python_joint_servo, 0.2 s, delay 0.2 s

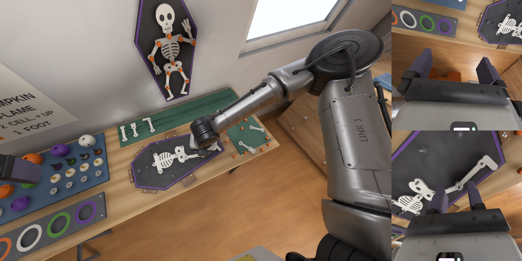R joints 109 28 -126 125 84 -61 118, 408 -114 64, 8 -3 -100, -40 -92 0, 44. L joints 112 68 -82 124 113 -108 65, 372 319 319, 0 0 -100, 9 -100 0, 94. Torso joints 233. Camera 223 -21 585, 46 -16 -87, -32 -95 0
right.servo_j([1.905, 0.487, -2.200, 2.177, 1.470, -1.062, 2.055])
right.gripper.move(0.044)
left.servo_j([1.948, 1.187, -1.425, 2.161, 1.979, -1.890, 1.142])
left.gripper.move(0.094)
torso.move(0.233)

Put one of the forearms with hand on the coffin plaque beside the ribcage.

right.servo_j([1.890, 0.985, -2.226, 2.345, 1.270, -1.108, 1.160])
left.servo_j([1.948, 1.188, -1.425, 2.161, 1.978, -1.891, 1.141])
